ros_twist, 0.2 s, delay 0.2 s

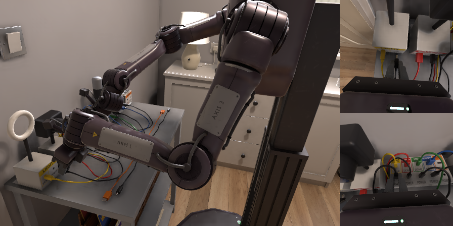R 629 84 79, 70 0 -71, -1 -100 0, 11. L 573 258 48, 43 0 -90, -1 -100 0, 11. Base. Camera 125 759 567, 19 -87 -45, -97 -24 5

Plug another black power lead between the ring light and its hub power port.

right_twist: {linear: {x: -0.002, y: 0.000, z: 0.000}, angular: {x: 0.00, y: 0.00, z: 0.00}}
right_gripper: {position: 0.000}
left_twist: {linear: {x: 0.038, y: -0.001, z: 0.004}, angular: {x: 0.00, y: 0.00, z: 0.00}}
left_gripper: {position: 0.000}
cmd_vel: {linear: {x: 0.000, y: 0.000}, angular: {z: 0.00}}
